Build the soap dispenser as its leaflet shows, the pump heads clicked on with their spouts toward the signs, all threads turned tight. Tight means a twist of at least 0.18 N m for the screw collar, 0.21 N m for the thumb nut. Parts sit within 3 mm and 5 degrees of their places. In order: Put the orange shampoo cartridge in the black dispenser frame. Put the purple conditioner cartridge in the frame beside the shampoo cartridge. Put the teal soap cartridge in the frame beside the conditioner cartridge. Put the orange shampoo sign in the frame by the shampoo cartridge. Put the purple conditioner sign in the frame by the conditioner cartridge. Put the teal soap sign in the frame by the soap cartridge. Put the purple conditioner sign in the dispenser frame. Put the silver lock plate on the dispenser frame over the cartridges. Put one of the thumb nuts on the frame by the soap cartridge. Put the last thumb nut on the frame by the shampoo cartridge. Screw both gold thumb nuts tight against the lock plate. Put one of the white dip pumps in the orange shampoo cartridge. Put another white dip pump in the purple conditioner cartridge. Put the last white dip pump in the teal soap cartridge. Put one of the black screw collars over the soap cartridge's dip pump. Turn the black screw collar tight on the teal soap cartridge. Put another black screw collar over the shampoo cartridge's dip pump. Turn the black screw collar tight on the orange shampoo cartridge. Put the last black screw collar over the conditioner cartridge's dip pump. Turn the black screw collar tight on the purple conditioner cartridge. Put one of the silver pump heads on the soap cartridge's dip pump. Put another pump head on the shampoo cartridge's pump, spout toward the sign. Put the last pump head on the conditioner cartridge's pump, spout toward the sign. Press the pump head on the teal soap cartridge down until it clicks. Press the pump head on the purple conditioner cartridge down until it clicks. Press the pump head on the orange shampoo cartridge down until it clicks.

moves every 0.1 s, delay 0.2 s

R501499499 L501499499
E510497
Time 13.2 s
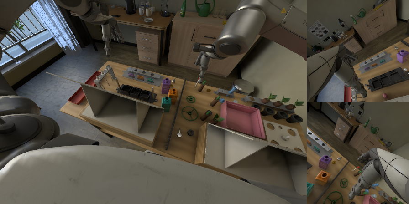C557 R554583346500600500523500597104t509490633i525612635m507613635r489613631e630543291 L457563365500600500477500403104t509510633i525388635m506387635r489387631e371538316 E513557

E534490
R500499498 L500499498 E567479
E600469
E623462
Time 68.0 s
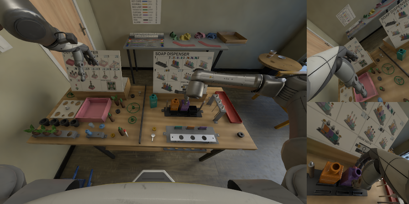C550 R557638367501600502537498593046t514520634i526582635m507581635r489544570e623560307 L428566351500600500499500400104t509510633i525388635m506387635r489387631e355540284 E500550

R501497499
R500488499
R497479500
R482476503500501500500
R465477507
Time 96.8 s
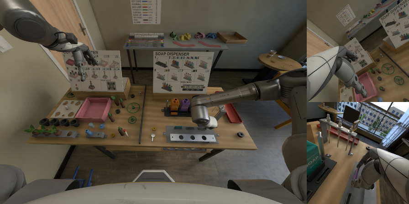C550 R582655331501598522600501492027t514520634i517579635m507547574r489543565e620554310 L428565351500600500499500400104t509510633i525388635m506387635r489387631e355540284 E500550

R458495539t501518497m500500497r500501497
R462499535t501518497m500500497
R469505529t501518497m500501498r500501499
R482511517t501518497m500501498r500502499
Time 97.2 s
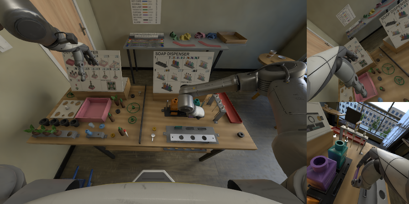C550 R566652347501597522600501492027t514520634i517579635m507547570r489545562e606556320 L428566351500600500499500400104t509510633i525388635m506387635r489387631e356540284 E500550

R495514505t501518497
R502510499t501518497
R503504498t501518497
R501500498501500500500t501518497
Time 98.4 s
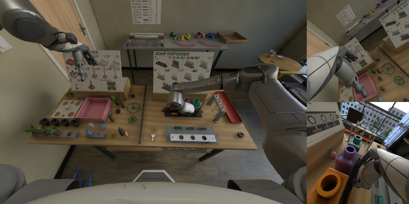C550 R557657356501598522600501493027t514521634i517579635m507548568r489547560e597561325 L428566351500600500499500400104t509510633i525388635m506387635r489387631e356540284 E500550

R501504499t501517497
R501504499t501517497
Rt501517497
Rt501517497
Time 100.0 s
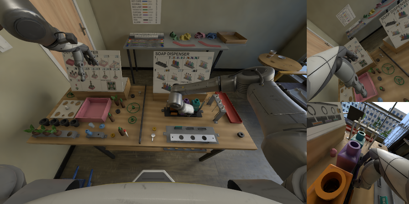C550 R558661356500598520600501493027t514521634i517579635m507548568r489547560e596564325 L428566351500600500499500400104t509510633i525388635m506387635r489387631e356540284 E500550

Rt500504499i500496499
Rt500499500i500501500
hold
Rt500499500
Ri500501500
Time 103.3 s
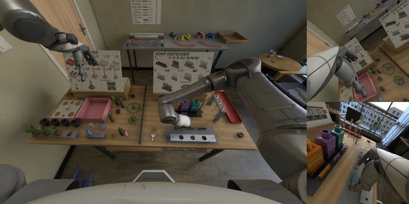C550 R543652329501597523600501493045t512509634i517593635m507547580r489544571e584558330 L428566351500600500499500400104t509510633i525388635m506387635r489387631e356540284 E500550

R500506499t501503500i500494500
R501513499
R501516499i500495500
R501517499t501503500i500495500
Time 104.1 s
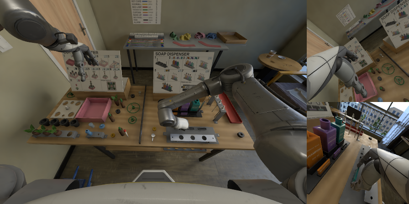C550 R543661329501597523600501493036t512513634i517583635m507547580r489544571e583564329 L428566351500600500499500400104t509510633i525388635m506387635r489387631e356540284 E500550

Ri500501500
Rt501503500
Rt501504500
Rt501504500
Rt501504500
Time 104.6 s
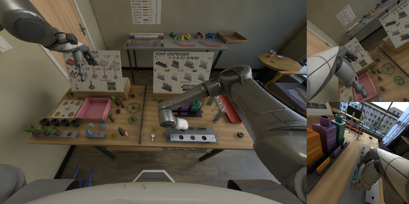C550 R543663329501597523600501493032t513517634i517582635m507547580r489544571e582566329 L428566351500600500499500400104t509510633i525388635m506387635r489387631e356540284 E500550

Rt501504500
hold
Rt500502500i500496500
Rt500507499i501489499m500500498r500500498
Rt501514497i502483497m500500496r500500497
R501496499t501516497i502483497r500500497
R501491499t501518496i501483496m500500497r500500497
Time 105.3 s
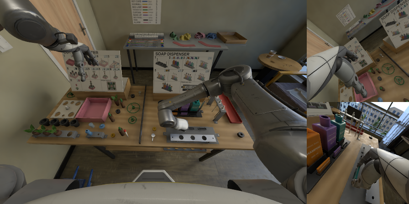C550 R543663329501597523600501493027t514521634i517582635m507547580r489544571e582566329 L428566351500600500499500400104t509510633i525388635m506387635r489387631e356540284 E500550

R502485500t501518497m500500497r500500497
R505479502t501518497m500500497r500500497
R514480510499500500500t501518497i502483497m500500497r500501497
R528486521t501518496m500500497r500501497
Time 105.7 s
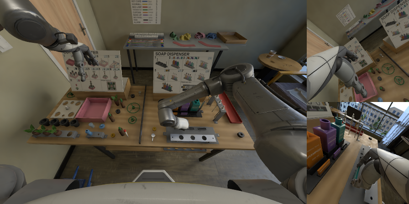C550 R543659329500597523600501493026t514522634i516580635m507547575r489544567e583563329 L428566351500600500499500400104t509510633i525388635m506387635r489387631e356540284 E500550

R538492529t501518496m500500497r500501497
R542495531t501518496m500500497r500501497
R542494532500500501500t501517496m500500497
R541494531499500500500t501517496m500501498r500501498
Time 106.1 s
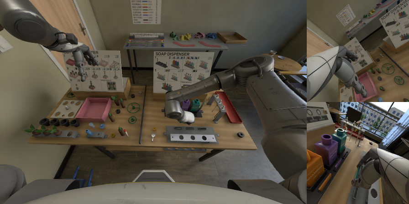C550 R553653338501598522600501493026t514522634i516581635m507547571r489545563e593555327 L428566351500600500499500400104t509510633i525388635m506387635r489387631e356540284 E500550

R538498528t501517496m500501498r500501499
R532505523500499500500t501517497
R521511515t501517497
R509514506t501517497
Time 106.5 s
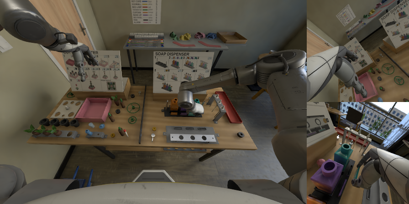C550 R570652351500598520600501493026t514522634i516581635m507548568r489546560e605548322 L428566351500600500499500400104t509510633i525388635m506387635r489387631e355540284 E500550

R502511501t501517496
Rt501517496
Rt501517496
Rt501517497
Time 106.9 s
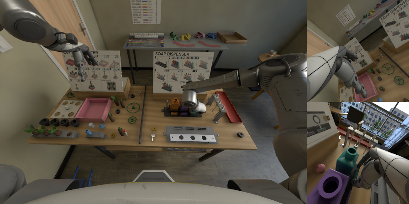C550 R576657355500598520600501494027t514522634i516581635m507548567r489546560e607551320 L428566351500600500499500400104t509510633i525388635m506387635r489387631e355540283 E500550

Rt501517497
Rt501517497
Rt501517496
R500500499t501517496
R501500499501501498500t501517496
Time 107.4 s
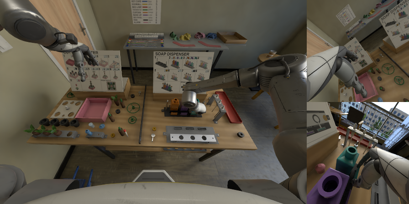C550 R576657355500598520600501494027t514522634i516580635m507548567r489546560e607551321 L428566351500600500499500400104t509510633i525388635m506387635r489387631e355540284 E500550

R501501499t501517497
R501503499t501517497
R501504499t500517497
R500504499t500517497
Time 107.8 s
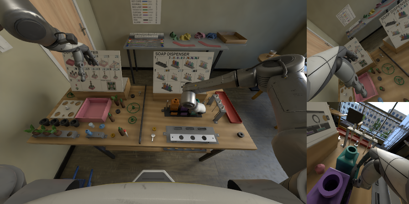C550 R576658355502598521600500493027t514522634i516580635m507548567r489546560e606552321 L428566351500600500499500400104t509510633i525388635m506387635r489387631e356540284 E500550

R500503499t500517496
Rt500518496
Rt500517496
Rt500517496
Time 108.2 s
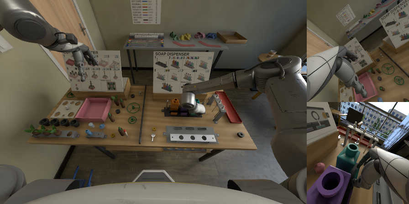C550 R576659355502598521600500493027t514522634i516580635m507548567r489546560e605553321 L428566351500600500499500400104t509510633i525388635m506387635r489387631e355540284 E500550

Rt500517496
R500501499t500517497
R500503499t500517497
R501504499t500517497
R501505499t500517496
R500504499t500517496
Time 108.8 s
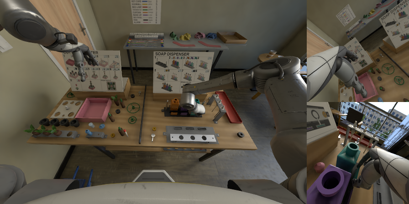C550 R576660355502598521600500493026t514522634i516581635m507548567r489546560e605554321 L428566351500600500499500400104t509510633i525388635m506387635r489387631e355540284 E500550

Rt500517496
Rt500517497
Rt500516497
Rt500516497
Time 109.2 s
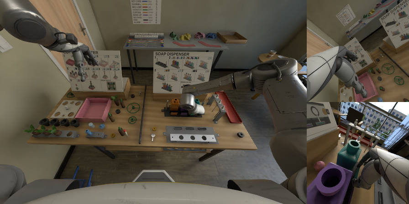C550 R576662355502598521600500493026t514522634i516581635m507548567r489546560e605555322 L428566351500600500499500400104t509510633i525388635m506387635r489387631e355540284 E500550

Rt500508499i501491499
Rt500501500i500500501
Rt500499500i500501500
hold
Rt500499500i500500499
R501499499t500499500i500501500
Rt499495500i500504500m500500501
Rt499491500i500508500m500499506r500498505
Rt498489500i500510500m500498508r500497507
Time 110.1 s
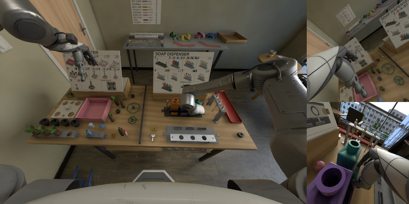C550 R576662355502598521600500493030t514520634i516584635m507548567r489546560e605555321 L428566351500600500499500400104t509510633i525388635m506387635r489387631e355540284 E500550

Rt498488500i500511500m500498508r500498508
Rt498488500i500510500m500500506r500499506
Rt497483499i500510500m500501505r500500504
Rt497479498i500511500
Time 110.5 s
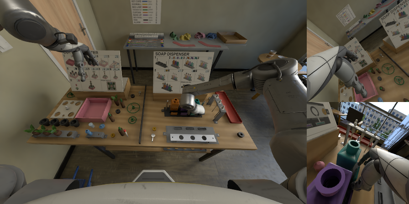C550 R576662355502598521600500493042t512512634i516594636m507546575r489544567e605555321 L428566351500600500499500400104t509510633i525388635m506387635r489387631e355540284 E500550

Rt496474496i500511499m500500502
Rt496474493i500507498r500500501
Rt497475492
hold
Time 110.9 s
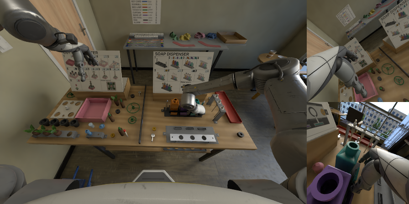C550 R576661356502598521600500493059t511503635i516609635m507547580r489544570e605555321 L428566351500600500499500400104t509510633i525388635m506387635r489387631e355540284 E500550

Rt497479493i500501500
Rt497479493
Rt497479494
Rt497479494
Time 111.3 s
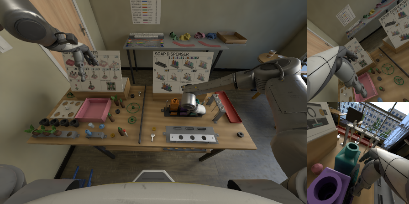C550 R577661356502598521600500493065t510499634i516612634m507547580r489544571e605554321 L428566351500600500499500400104t509510633i525388635m506387635r489387631e355540284 E500550

Rt497480495
hold
hold
hold
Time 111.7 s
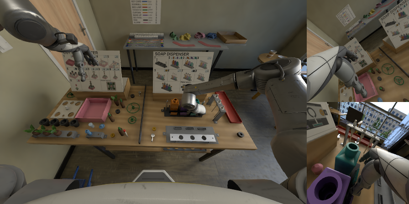C550 R577661356501598521600500493064t510499634i516612634m507547580r489544571e605554321 L428566351500600500499500400104t509510633i525388635m506387635r489387631e355540284 E500550

Rt497480494
Rt497479494
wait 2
Rt497478493
Rt497477492
hold
Rt497476492
Rt497477493
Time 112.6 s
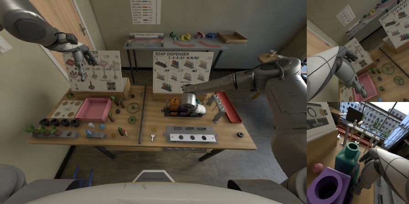C550 R577661356502598521600500493064t510500634i516612634m507547580r489544571e605554321 L428566351500600500499500400104t509510633i525388635m506387635r489387631e355540284 E500550

hold
Rt497478493
Rt497478493
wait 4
Rt497477493
hold
Rt497476492
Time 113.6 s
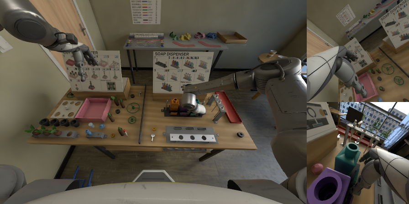C550 R577661356501598521600500493065t510499634i516612634m507547580r489544571e605554321 L428566351500600500499500400104t509510633i525388635m506387635r489387631e355540284 E500550

hold
Rt497475491
Rt497474491
hold
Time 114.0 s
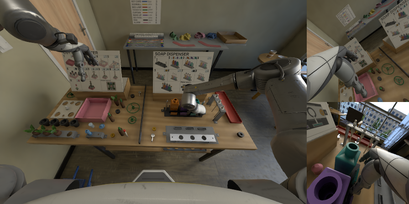C550 R577661356502598521600500493065t510499635i516612634m507547580r489544571e605554321 L428566351500600500499500400104t509510633i525388635m506387635r489387631e355540284 E500550

hold
Rt497474490
hold
Rt496473490
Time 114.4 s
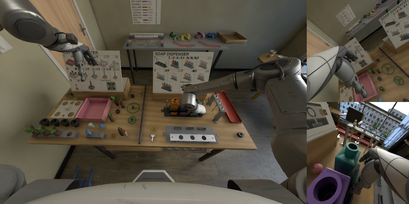C550 R577661356502598521600500493065t510498635i516612634m507547580r489544571e605554321 L428566351500600500499500400104t509510633i525388635m506387635r489387631e355540284 E500550

Rt497474491
hold
R492496499t496473490
R492485499t496471489
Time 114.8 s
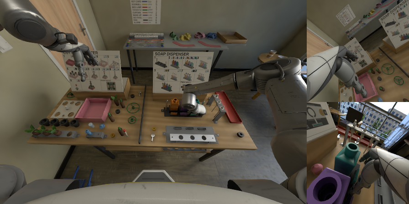C550 R577661356502598521600500493065t510499635i516612634m507547580r489544571e605554321 L428566351500600500499500400104t509510633i525388635m506387635r489387631e355540284 E500550

R491477492500506501500t496470488
R489474480498518504500
R487477469496529506500
R488481462495537507500t501508504e508500495
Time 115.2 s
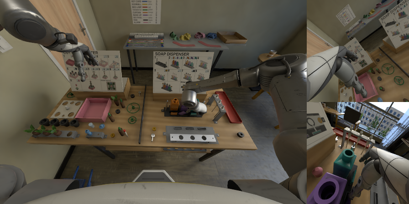C550 R576654353501598521599502486083t508480629i516612634m507547580r489544571e607551321 L428566351500600500499500400104t509510633i525388635m506387635r489387631e355540284 E500550

R489485458494542507500t502517508e512505492
R489485456494543507500t502518508e517507488
R489485455493544506500
R489485455493544505500
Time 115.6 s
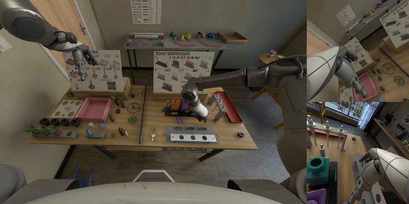C550 R571646337502599514576508435081t508482630i516612634m507547580r489544571e612550317 L428566351500600500499500400104t509510633i525388635m506387635r489387631e356540283 E500550

R489486457494542504500t500502501
R489489460494540503500
R491496468494533502500
R495507480496520502500
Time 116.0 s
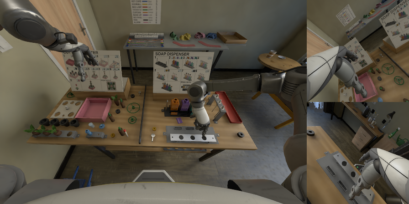C550 R565641318501600505523505403074t509490633i516612634m507547580r489544571e622553309 L428566351500600500499500400104t509510633i525388635m506387635r489387631e355540284 E500550

R498511490498510501500
R499506496
hold
hold
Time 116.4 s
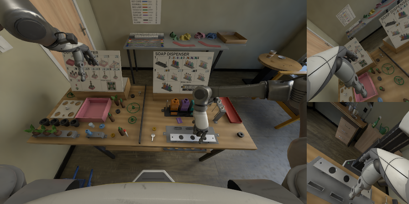C550 R563643311501600500497500400074t509490633i516612634m507547580r489544571e627556304 L428566351500600500499500400104t509510633i525388635m506387635r489387631e355540284 E500550

hold
hold
R501500499i502500500m500500508
Ri506500500m499506529
Ri508501500m499533549
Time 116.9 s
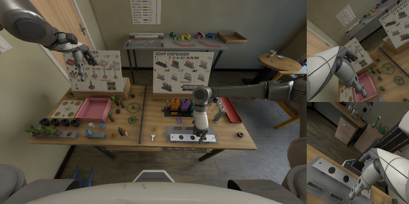C550 R563643311500600500496500400074t509490633i516612634m507547580r489544571e627556304 L428566351500600500499500400104t509510633i525388635m506387635r489387631e355540284 E500550

Ri507501500m501558545
Rm503554527
Ri501499501m500535505
Rm500516500
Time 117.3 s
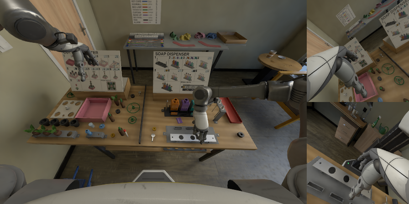C550 R563643311500600500496500400094t509490633i525613634m507587634r489544571e627556303 L428566351500600500499500400104t509510633i525388635m506387635r489387631e355540284 E500550

Rm499508499
R500500499t500503501i500497501m499498500
R500505499t501507501i500494501m500492500
R500512499t502510501i500491500m500488500
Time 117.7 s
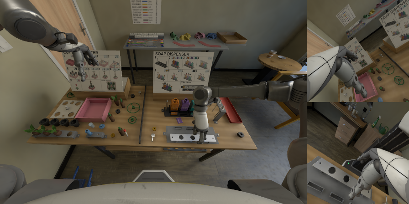C550 R563643311500600500496500400104t509490633i525612635m507612635r489544571e627556303 L428566351500600500499500400104t509510633i525388635m506387635r489387631e355540284 E500550

R500519499t502511500i500490500m500489500
R500524499t502509500i500491500m500489500
R501522499t501509500i500490500m500495500
R500516498t501504500i500496500m500496500
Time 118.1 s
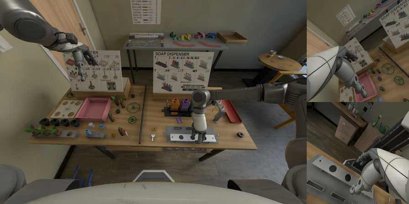C550 R563649311500600500496500400082t511502634i525601636m507598635r489544571e627559304 L428566351500600500499500400104t509510633i525388635m506387635r489387631e355540284 E500550

R500508499t501503500i500497500
Ri500501500
Rt500506500i500497500m500496500r500500499
Rt500501500i500499500m500499500r501500500
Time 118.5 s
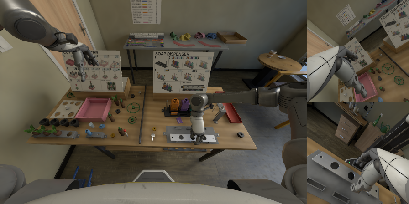C550 R563655311500600500496500400070t512508634i525595636m507593635r489544571e625564304 L428566351500600500499500400104t509510633i525388635m506387635r489387631e355540284 E500550

Ri500501500
Rt499497500i499504500m500498499r500500501
Rt499493501i497509501m499482491
Rt498489501i494513500m499465474
Rt498487500i494512499m500462457
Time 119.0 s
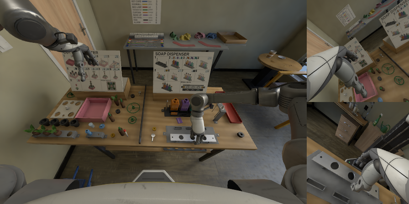C550 R563655311500600500496500400068t512509634i525595636m507591635r490544571e625564304 L428566351500600500499500400104t509510633i525388635m506387635r489387631e355540284 E500550

Rt498489498i494507498m500475456
Rt499491498i498505498m500490475
Ri498503499m501497492
Rm501499496
